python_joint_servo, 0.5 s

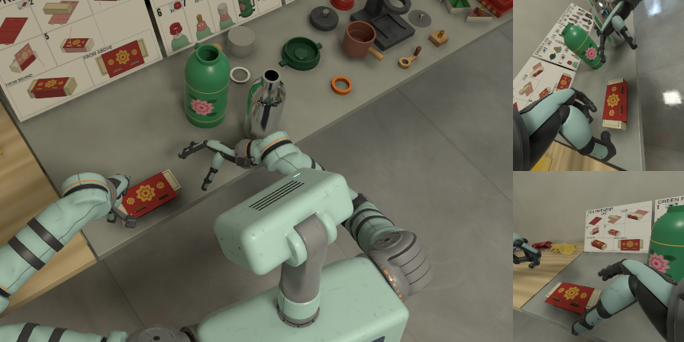R joints 51 26 -21 121 71 -86 92, 515 20 122, -13 77 -62, 99 17 0, 81, tips 13 -9 104, 18 87 105, 4 88 105. L joints 73 84 -39 130 108 -84 55, 478 200 141, -8 5 -100, -82 57 9, 26, tips 13 -13 90, 13 -66 91, 5 -37 63. Torso joints 121. Base. Camera -34 240 1150, 42 -30 -86, -41 -91 11
right.servo_j([0.891, 0.455, -0.365, 2.104, 1.247, -1.495, 1.609])
right.gripper.move(0.081)
right.move_thumb(0.013, -0.009, 0.104)
right.move_index(0.018, 0.087, 0.105)
right.move_middle(0.004, 0.088, 0.105)
left.servo_j([1.274, 1.464, -0.685, 2.261, 1.883, -1.459, 0.967])
left.gripper.move(0.026)
left.move_thumb(0.013, -0.013, 0.090)
left.move_index(0.013, -0.066, 0.091)
left.move_middle(0.005, -0.037, 0.063)
torso.move(0.121)
base.move(0.000, 0.000, 0.000)

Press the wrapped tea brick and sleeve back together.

finish()
